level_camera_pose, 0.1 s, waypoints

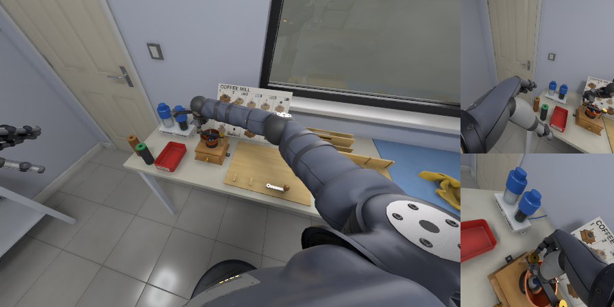R -156 514 613, 0 100 0, -27 0 96, 14, tips 16 27 124, 15 68 125, 6 45 69, -10 41 63, -21 39 57. L -470 271 251, 53 65 54, 50 28 -82, 96, tips 15 12 123, 21 -106 124, 4 -106 125, -13 -107 122, -28 -104 102. Base. Head -24 49. Camera 672, 0 75 66, 100 0 0
R461628403500600500473500596014t500500500i500500500m500500500r500500500l500500500 L383568313553565554550528418096t500500500i500500500m500500500r500500500l500500500 B500500500 E500500

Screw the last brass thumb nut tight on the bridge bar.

R461628403500600500474500596016t489500500i509500500m500500499r500500499l500500499 E504500
